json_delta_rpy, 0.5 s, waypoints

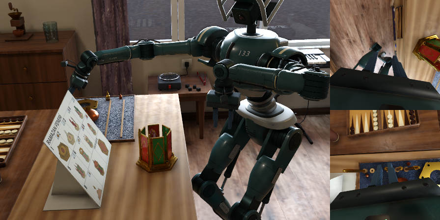R 665 -495 154, 53 -21 -82, -37 -93 0, 16. L 338 192 197, 0 0 -100, 60 -80 0, 40. Base. Camera 1232 1194 880, -49 -76 -42, -83 56 -3

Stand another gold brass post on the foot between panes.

{"right": {"position": {"x": -0.4, "y": -0.1, "z": -2.4}, "grip": 0.00}, "left": {"position": {"x": -0.2, "y": 0.2, "z": -0.3}}}
